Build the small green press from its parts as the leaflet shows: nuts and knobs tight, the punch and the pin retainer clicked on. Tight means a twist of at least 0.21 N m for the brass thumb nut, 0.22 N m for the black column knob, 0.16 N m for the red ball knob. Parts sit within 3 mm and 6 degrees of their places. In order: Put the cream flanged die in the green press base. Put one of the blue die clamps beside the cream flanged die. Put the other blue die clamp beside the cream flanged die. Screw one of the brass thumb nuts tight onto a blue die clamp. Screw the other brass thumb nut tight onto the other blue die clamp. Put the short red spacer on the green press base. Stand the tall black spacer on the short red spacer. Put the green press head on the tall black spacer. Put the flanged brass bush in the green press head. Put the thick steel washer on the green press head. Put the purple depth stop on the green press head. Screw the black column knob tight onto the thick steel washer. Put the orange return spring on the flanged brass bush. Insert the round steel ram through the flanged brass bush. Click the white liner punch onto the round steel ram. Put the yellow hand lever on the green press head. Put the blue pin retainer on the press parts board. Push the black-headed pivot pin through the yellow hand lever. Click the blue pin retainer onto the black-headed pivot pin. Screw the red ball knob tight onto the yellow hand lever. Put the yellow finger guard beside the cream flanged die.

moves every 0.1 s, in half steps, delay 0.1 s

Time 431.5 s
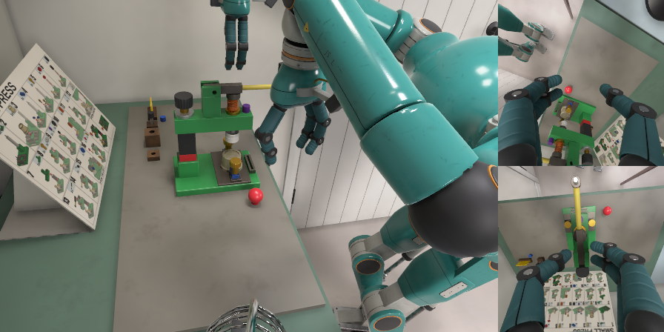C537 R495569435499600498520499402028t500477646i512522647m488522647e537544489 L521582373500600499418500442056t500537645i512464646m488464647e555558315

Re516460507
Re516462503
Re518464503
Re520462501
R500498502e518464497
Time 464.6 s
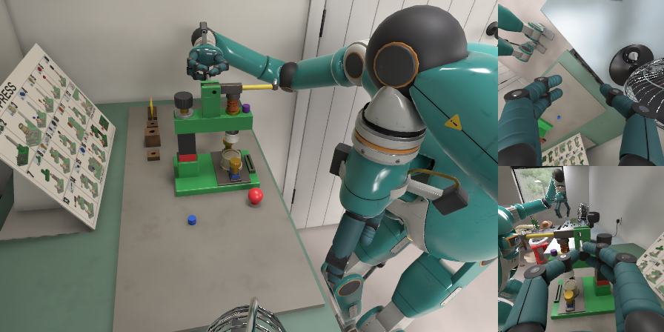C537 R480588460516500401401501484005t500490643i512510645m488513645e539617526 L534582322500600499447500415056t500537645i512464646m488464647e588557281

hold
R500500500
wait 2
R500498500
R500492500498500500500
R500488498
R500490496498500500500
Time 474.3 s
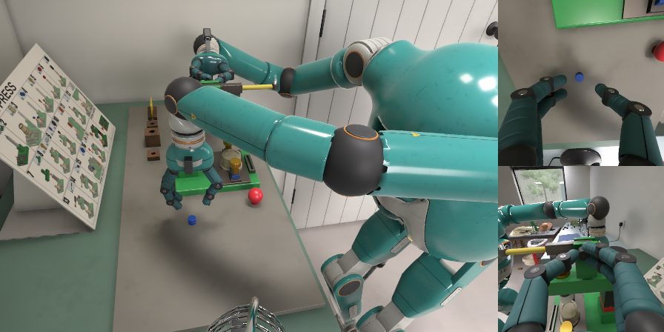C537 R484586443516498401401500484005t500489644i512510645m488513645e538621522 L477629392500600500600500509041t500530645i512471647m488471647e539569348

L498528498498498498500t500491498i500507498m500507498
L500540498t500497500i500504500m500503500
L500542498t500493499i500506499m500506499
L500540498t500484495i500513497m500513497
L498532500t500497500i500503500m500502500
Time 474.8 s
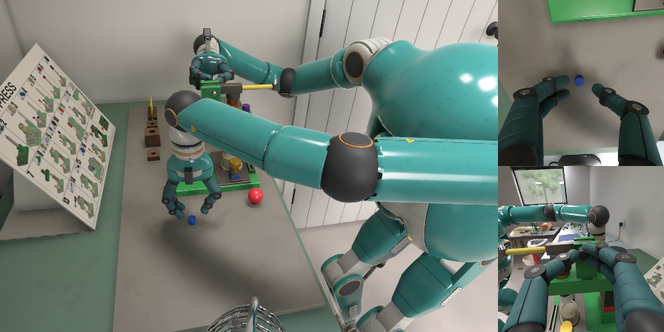C537 R484586443516498401401500484005t500489644i512510645m488513645e538621522 L477637391501600499600500510032t500525645i512476646m488475646e539574349

L498522500t500504501i500497501m500497501
L498514500
Lt500506502m500496501
L500504500
hold
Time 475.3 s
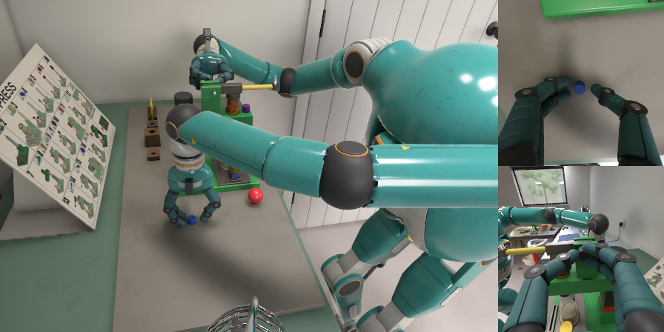C537 R484586443516498401401500484005t500489644i512510645m488513645e538621522 L477642391501600499600500510030t500524645i512477646m488476646e539577349

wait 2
Lt500491500i500508500m500508500
Lt500487500i500512500m500511500
Li500512500m500512500
Lt500488495i500508497m500508497
Lt500478489i500517493m500517493
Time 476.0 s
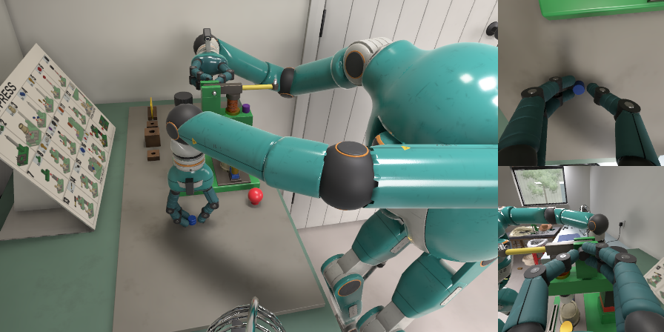C537 R484586443516498401401500484005t500489644i512510645m488513645e538621522 L477642391501600499600500510013t500516646i512485647m488485647e539577349

Lt500484492i500512495m500512495
L500490500t500484493i500513495m500513495
L500472502502500502500t500481491i500516493m500514494e501478488
L502454506516498505500t500482491e502472460
L509444514534498506500e510482425
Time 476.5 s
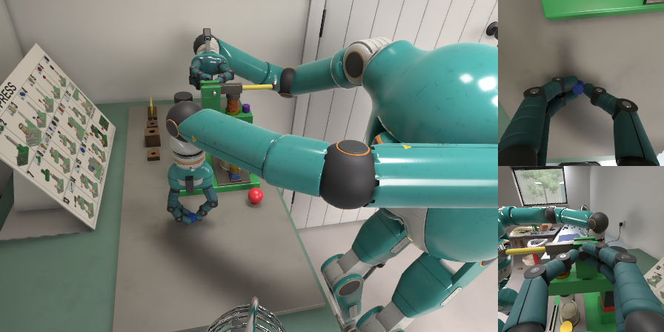C537 R484586443516498401401500484005t500489644i512510645m488513645e538621522 L477639391500600499600500510006t500511644i512487646m488489645e539575348

L515436517550498507500t500484492i500515494m500513495e517496403
L519434521556498507500e526510398
L517432521559496509500t500485493m500512495e529522406
L517434523561496509500e531534416
L517434523561496509500t500486493i500514494
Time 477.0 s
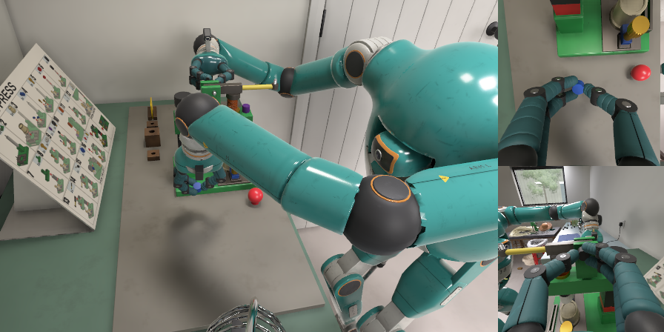C537 R484586443516498401401500484005t500489644i512510645m488513645e538620522 L481623397492591541599503513005t500511644i512487646m488489646e544574325

L517434523561498509500t500486494m500511496
L517436523561498509500i500513495m500510496
L517436523561498509500t500487494
L517438525561498509500i500512495
L515440525561496509500t500488494m500509496
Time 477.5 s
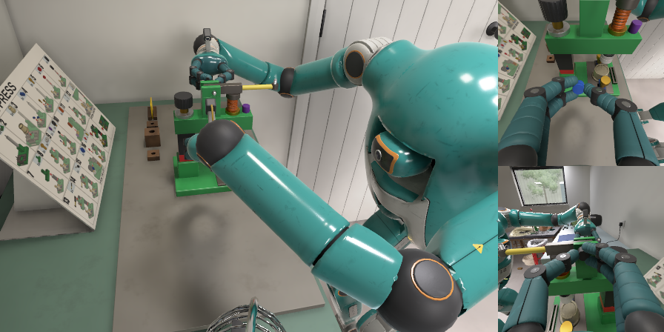C537 R484586442516498401401500484005t500489644i512510645m488513645e538620522 L486604405484555582598503517006t500511644i512488646m488489645e552589310

L515442525559496509500t500488495m500509497e526578501
L515444525554498507500t500489495i500511496
L510456528544498506500
L502474532530498504500
L498486532516500503500m500508497
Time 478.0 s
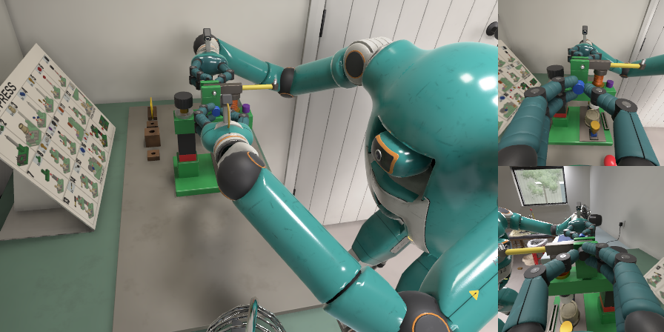C537 R484586442516498401401500484005t500489644i512510645m488513645e538620522 L490588412479508597598501521006t500512645i512488646m488489646e559608311

L495496524t500490496i500510496
L497500514
L498502506t500491496
Li500509496m500507497
hold
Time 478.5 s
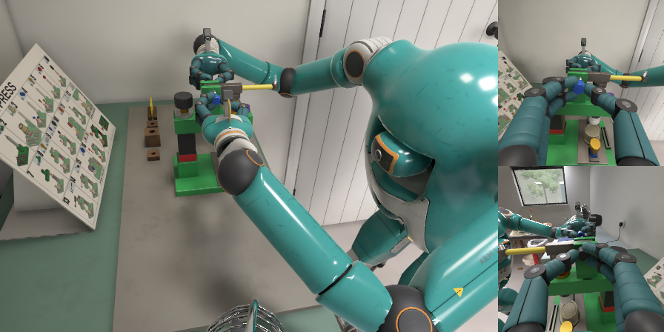C537 R484586442516498401401500484005t500489644i512510645m488513645e538620522 L489586418479501598598501521006t500512645i512488646m488489646e557611316

hold
hold
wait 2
L500504502500494498500
L502508504498488498500
L504508504498490498500
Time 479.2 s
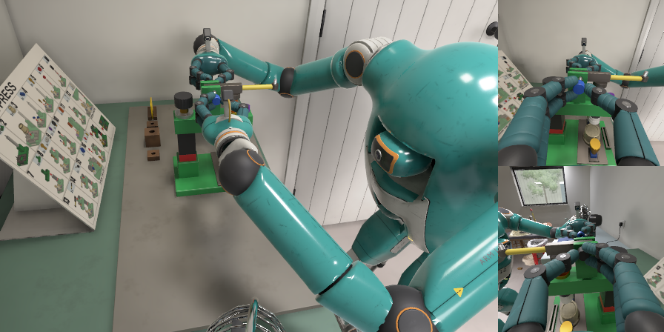C537 R484586442516498401401500484005t500489644i512510645m488513645e538620522 L489586418477501597597500523006t500512645i512488646m488489646e558611316

L500502506
L496500508
L497500510
L497500510
L497500510
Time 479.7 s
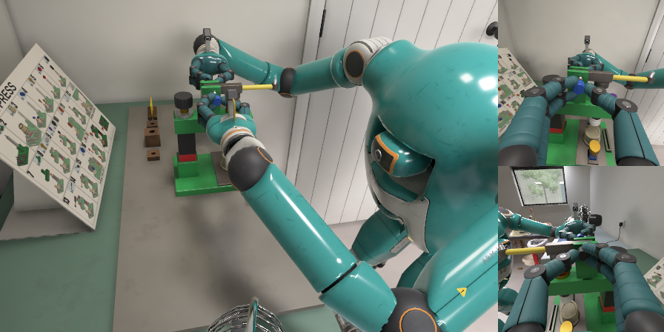C537 R484586442516498401401500484005t500489644i512510645m488513645e538620522 L489587420473502596596500527006t500512645i512488646m488489646e558610314

L497500510
L497502510
L496502508
L496500508
L498500508
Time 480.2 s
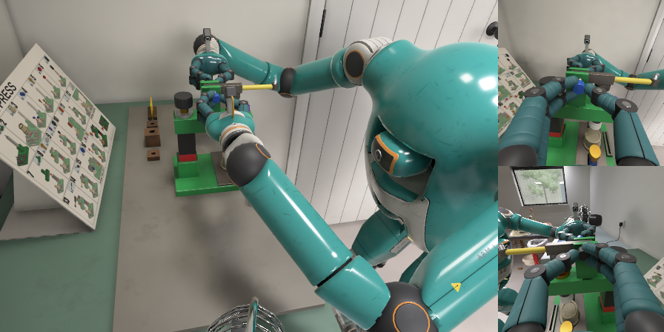C537 R484586442516498401401500484005t500489644i512510645m488513645e538620522 L489587423473502596596500527006t500512645i512488646m488489646e556610316

L498500506
L498500504
hold
L498502504
hold
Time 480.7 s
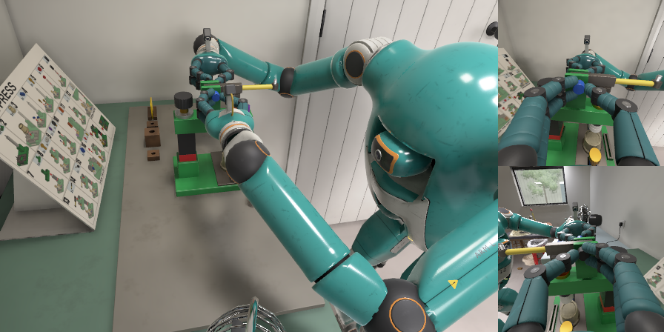C537 R484586442516498401401500484005t500489644i512510645m488513645e538620522 L489587424473502596596500527006t500512645i512488646m488489646e556609317

L498500504
hold
L496500504
L496502504
L498502504
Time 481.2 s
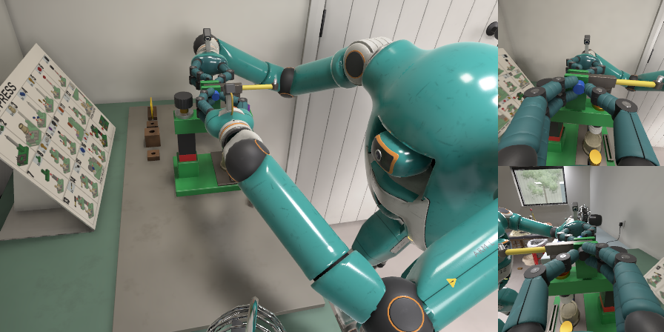C537 R484586442516498401401500484005t500489644i512510645m488513645e538620522 L488587425473502596596500527006t500512645i512488646m488489646e555609318

L498502504
hold
hold
R498504498 Lt500490496i500510496m500508497
R500504496 L498500504
Rt500520490i500488495
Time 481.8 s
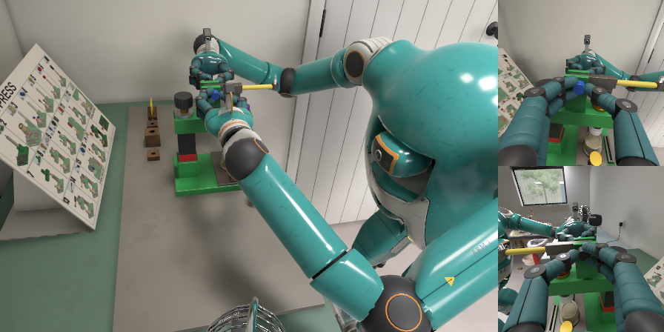C537 R484586442516498401401500484005t500489644i512510645m488513645e538620522 L488587426473502596596500527006t500512645i512488646m488489646e555609318

R500504494 L498502506
L498502506
R500504492 L498502508
hold
R499504490 L499500510
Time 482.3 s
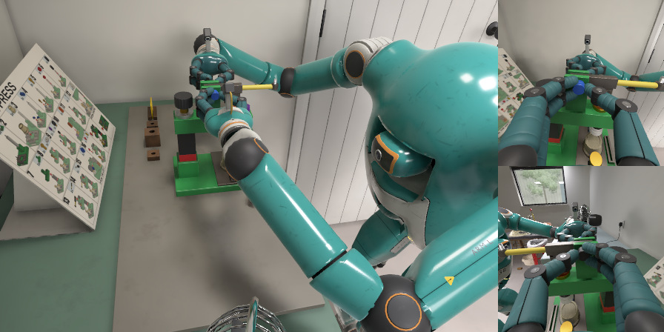C537 R484586442516498401401500484005t500489644i512510645m488513645e538620522 L488587426473502596596500527006t500512645i512488646m488489646e555609319

R501504488 L497500510
L497500512
Lm500508497
Lt500489495
Lt500488495i500510496
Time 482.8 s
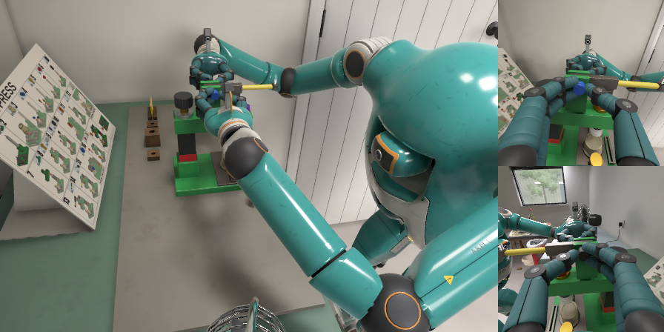C537 R484586442516498401401500484005t500489644i512510645m488513645e538621522 L488587426473502596596500527006t500512645i512488645m488489645e555609319

Lm500509497
Lt500487494i500511495m500510496
R501504488 Li500511496
R501504486 L499502512
Lt500486494i500512496
R501504484t500521489 L499500514t500485493i500513495m500511495
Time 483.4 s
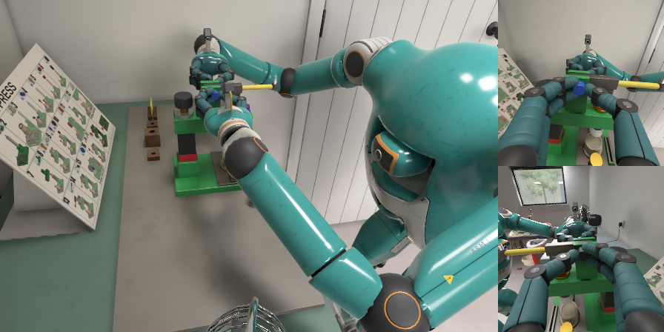C537 R484586442515498401401500485005t500489644i512510645m488512645e538621522 L488587426473502596596500527005t500512644i512489645m488490645e555609319

Lt500484493
Rt500522487i500485492m500483493
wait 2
R501504488t500523487i500484492m500481492 L499502510
R502504492 L498502506
R500504494 L498502504
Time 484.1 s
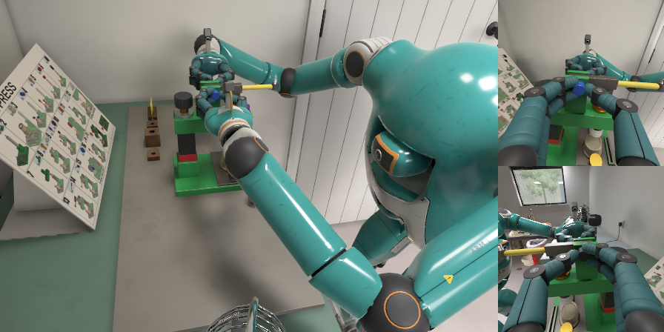C537 R484586442515498401401500485005t500489643i512509644m488513645e538621522 L488587427473502596596500527005t500512644i512489645m488490645e555609319

R500504494 L498502504
R500504496 L498502502
R498504500 L498502500e500496496
R498504502 L500502498
R498504502 L500502496
hold
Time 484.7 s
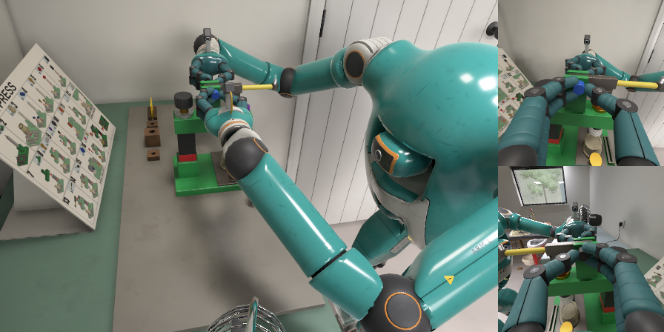C537 R484586442516498401401500484005t500489643i512510644m488513645e538621522 L488587426473502596596500527005t500512644i512488645m488490645e555609318

R498504502 L498502496t500486494m500511496
hold
Li500513495m500510496
R498500500 Lt500487494i500512495
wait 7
Rt500522488 Lm500509496
Rt500511495i500492497m500491497 Lt500494498i500506498m500504498
R498504502t500499500i500501500m500500501 Lt500501500i500499500m500499500
Rt500498500i500502500m500502500 Lt500502500i500498500m500498500
Rt500498500i500503500m500503500 L498500498t500503500i500497500m500497500
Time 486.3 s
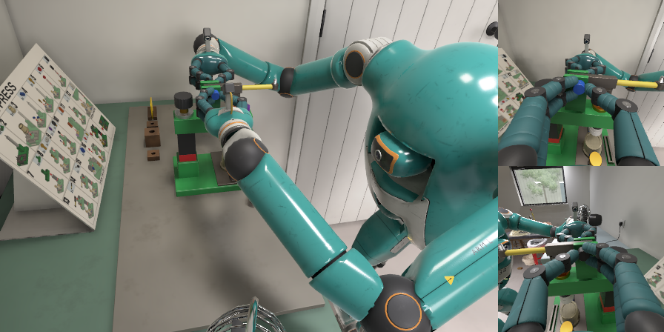C537 R484586442516498401401500484006t500488643i512510645m488513645e538620522 L488587426473502596596500527007t500513645i512488646m488489646e555609318

Rt500497500i500503500m500504500 Lt500503500i500497500m500497500
Rt500491500i500511500m500510500 Lt500509500i500491500m500491500
Rt500487501i500514501m500509501 Lt500512500i500488500m500489501
Lt500510500i500491500m500490500
Rt500494501i500506501 Lt500505500m500494500
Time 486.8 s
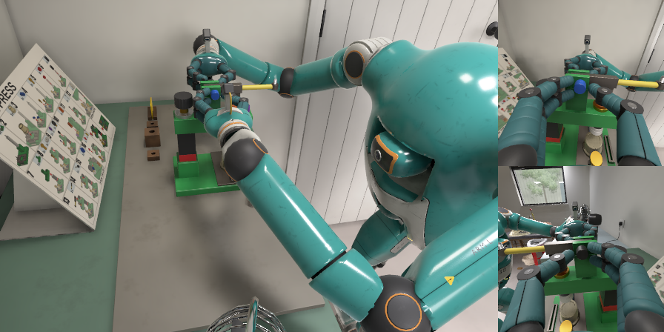C537 R484586442516498401401500484025t500479644i512520645m488522646e538621522 L488587426473502596596500527025t500522645i512479646m488481646e555609318

Rt500498501m500502500 Lm500497500
hold
hold
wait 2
R499500510 L503500488
R495500526 L508502469
